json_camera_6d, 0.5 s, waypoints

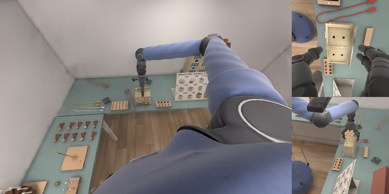R -34 -70 1014, 0 61 79, -7 -79 61, 106, tips 0 -65 176, 15 63 178, -15 63 178. Base. Camera 934, 0 -61 -80
{"arm": {"position": [-0.034, -0.070, 1.014], "rotation": [-0.998, 0.058, -0.039, -0.070, -0.790, 0.609], "gripper": 0.106, "thumb": [0.000, -0.065, 0.176], "index": [0.015, 0.063, 0.178], "middle": [-0.015, 0.063, 0.178]}, "base": [0.000, 0.000, 0.000]}

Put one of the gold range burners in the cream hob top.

{"arm": {"position": [-0.019, -0.082, 0.991], "rotation": [-0.997, 0.059, -0.039, -0.071, -0.790, 0.609], "gripper": 0.078, "thumb": [0.000, -0.052, 0.176], "index": [0.015, 0.047, 0.177], "middle": [-0.015, 0.047, 0.177]}, "base": [0.000, 0.000, 0.000]}
